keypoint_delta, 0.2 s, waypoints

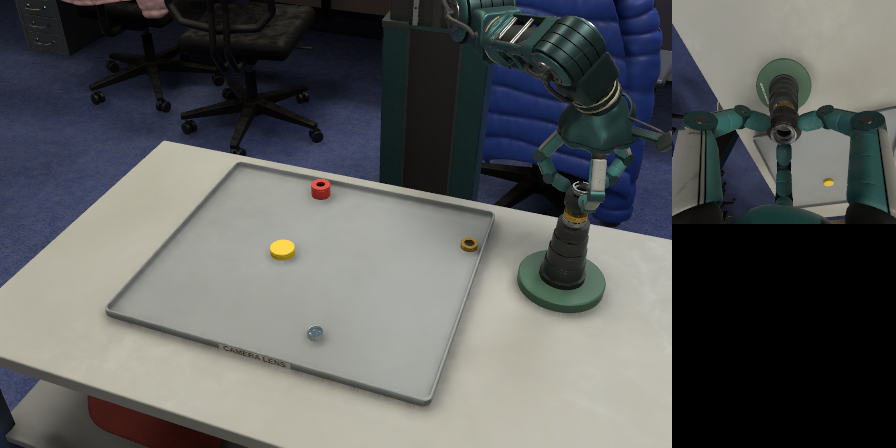R 336 588 838, 0 100 0, -91 0 -41, 34, tips 0 -25 135, 22 13 136, -22 13 135. Base. Camera 755, -1 60 80, 100 1 0

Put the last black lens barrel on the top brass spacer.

R500511501487500494514500507t500510495i486491491m514492491 B500500500
